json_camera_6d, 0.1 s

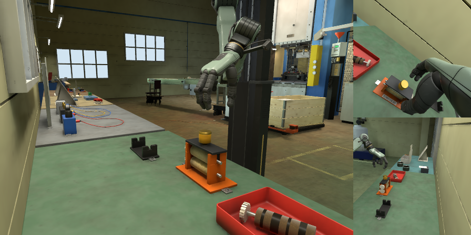R 131 -46 723, 0 98 19, -87 9 -48, 74, tips 20 9 149, 31 103 150, 8 103 150, -13 48 80. Base. Camera 330, 0 -98 -19
{"arm": {"position": [0.131, -0.046, 0.723], "rotation": [0.485, 0.166, -0.859, -0.875, 0.087, -0.477], "gripper": 0.074, "thumb": [0.020, 0.009, 0.149], "index": [0.031, 0.103, 0.150], "middle": [0.008, 0.103, 0.150], "ring": [-0.013, 0.048, 0.080]}, "base": [0.000, 0.000, 0.000]}

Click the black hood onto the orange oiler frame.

{"arm": {"position": [0.135, -0.046, 0.725], "rotation": [0.485, 0.169, -0.858, -0.874, 0.093, -0.476], "gripper": 0.075, "thumb": [0.020, 0.009, 0.149], "index": [0.031, 0.103, 0.150], "middle": [0.008, 0.103, 0.150], "ring": [-0.013, 0.048, 0.080]}, "base": [0.000, 0.000, 0.000]}
